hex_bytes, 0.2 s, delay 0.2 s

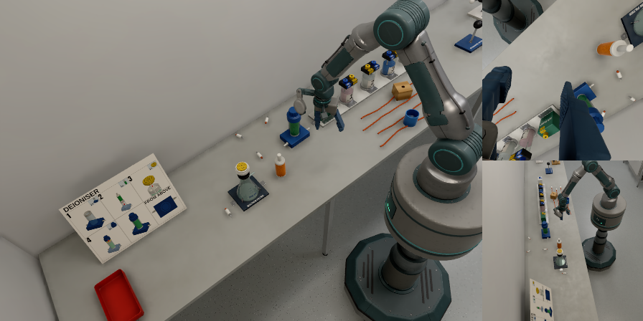R 161 1122 1011, -5 100 1, -94 -5 32, 79. Base. Camera 1358, -12 79 61, 99 15 0

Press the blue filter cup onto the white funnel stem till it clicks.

6806538DA8008008001E2800800800
